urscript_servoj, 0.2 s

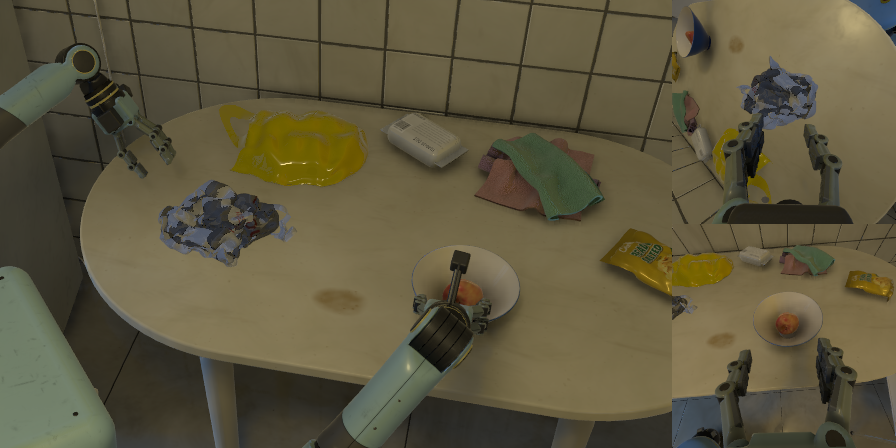R joints 48 -10 87 23 -85 149, 699 -47 184, 60 54 -59, 67 -74 -1, 79. L joints 23 73 76 104 -89 -132, 475 556 156, 32 -51 -80, -75 38 -54, 52. Torso joints 321. Camera 15 -733 1234, 41 61 -68, 83 -55 1
servoj([0.8450, -0.1764, 1.5180, 0.4018, -1.4783, 2.6084]) # right
rq_move(61) # right
servoj([0.4028, 1.2716, 1.3205, 1.8161, -1.5600, -2.3122]) # left
rq_move(127) # left
set_torso([0.321])

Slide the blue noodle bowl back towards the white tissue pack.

servoj([0.5012, 1.2313, 1.3058, 1.7478, -1.6392, -2.2125]) # left
